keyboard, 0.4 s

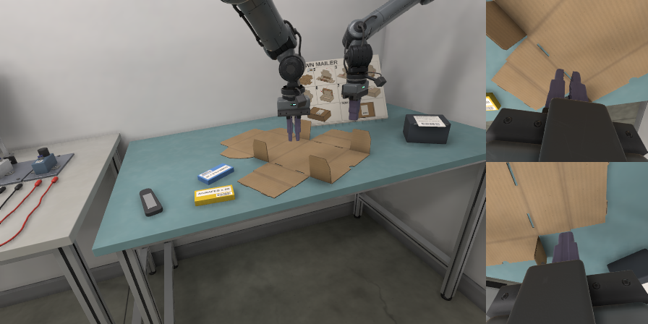R 379 309 955, -1 100 -1, 72 1 69, 0. L 133 305 797, 0 100 0, 99 0 -12, 12. Base. Camera 408, -4 43 90, 100 10 0

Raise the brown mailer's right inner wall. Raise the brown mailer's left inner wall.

R> d14 f16 w38 q2 L> a47 r1 s45 q32 x11
